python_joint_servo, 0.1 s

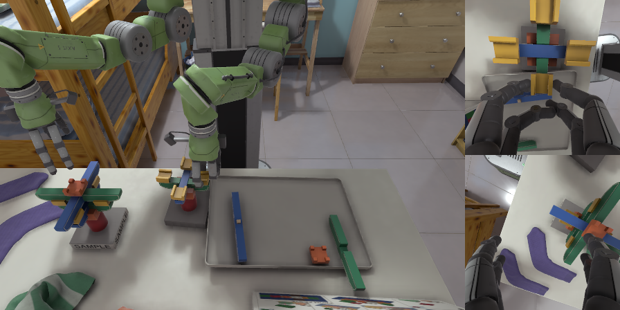R joints 35 -6 86 34 118 150 60, 448 -456 226, 0 1 -100, 92 39 0, 126, tips 18 -74 147, 18 74 147, -18 74 147, -18 -74 147. L joints -34 22 30 61 119 149 145, 506 -87 152, -1 1 -100, -99 14 1, 31, tips 19 22 146, 18 -25 146, -18 13 126, -18 13 145. Torso joints 727. Base. Camera 1000 -44 688, -73 3 -69, 6 100 -3
right.servo_j([0.615, -0.113, 1.495, 0.602, 2.064, 2.623, 1.050])
right.gripper.move(0.126)
right.move_thumb(0.018, -0.074, 0.147)
right.move_index(0.018, 0.074, 0.147)
right.move_middle(-0.018, 0.074, 0.147)
right.move_ring(-0.018, -0.074, 0.147)
left.servo_j([-0.591, 0.381, 0.515, 1.071, 2.077, 2.600, 2.526])
left.gripper.move(0.031)
left.move_thumb(0.019, 0.022, 0.146)
left.move_index(0.018, -0.025, 0.146)
left.move_middle(-0.018, 0.013, 0.126)
left.move_ring(-0.018, 0.013, 0.145)
torso.move(0.727)
base.move(0.000, 0.000, 0.000)

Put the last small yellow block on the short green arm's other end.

left.servo_j([-0.590, 0.379, 0.514, 1.073, 2.079, 2.598, 2.527])
left.gripper.move(0.034)
left.move_thumb(0.019, 0.025, 0.146)
left.move_index(0.018, -0.029, 0.146)
left.move_middle(-0.018, 0.003, 0.131)
left.move_ring(-0.018, 0.017, 0.144)
